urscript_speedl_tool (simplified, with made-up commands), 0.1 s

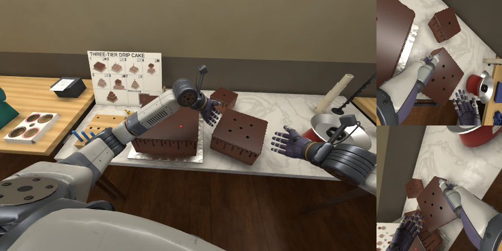R 288 411 336, -74 22 63, 58 69 44, 29, tips 56 104 74, 26 142 99, 5 154 102, -18 145 97, -40 121 88. L 165 406 418, 92 31 -25, 8 -76 -65, 30, tips 56 -104 74, 27 -144 97, 4 -153 102, -18 -145 97, -40 -123 85. Base. Camera 591, 0 74 67, 100 0 0

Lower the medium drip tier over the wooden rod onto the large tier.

right: speedl(in_tool([-0.072, 0.063, 0.031, 0.00, 0.00, 0.00]), a=5)
right: rq_move(174)
right: set_thumb([0.000, 0.000, 0.000])
right: set_index([-0.002, -0.009, 0.020])
right: set_middle([0.000, 0.000, 0.000])
right: set_ring([0.000, 0.000, 0.000])
right: set_little([0.000, 0.000, 0.000])
left: speedl(in_tool([-0.046, -0.071, 0.030, 0.00, 0.00, 0.00]), a=5)
left: rq_move(175)
left: set_thumb([0.000, 0.000, 0.000])
left: set_index([0.000, 0.000, 0.000])
left: set_middle([0.000, 0.000, 0.000])
left: set_ring([0.000, 0.000, 0.000])
left: set_little([0.000, 0.000, 0.000])
set_base([0.000, 0.000, 0.00])
